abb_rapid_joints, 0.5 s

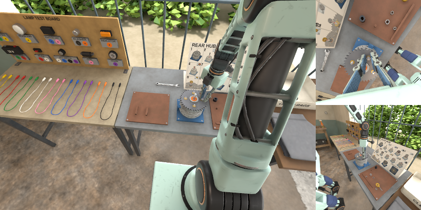R joints -2 28 -12 113 9 40 32, 472 -57 134, 0 0 -100, -73 -68 0, 17. Torso joints 414. Base. Camera -8 143 710, 57 6 -82, 11 -99 0
MoveAbsJ [-2.3,28.1,-11.8,112.9,9.0,40.0,32.1], vmax, fine, tool0;
g_MoveTo 17.4;
Set_torso [414.0];
Set_base [0.0,0.0,0.0];

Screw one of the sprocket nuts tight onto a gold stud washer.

MoveAbsJ [1.0,27.8,-7.6,113.1,6.1,39.3,17.1], vmax, fine, tool0;
Set_base [0.0,0.1,0.0];
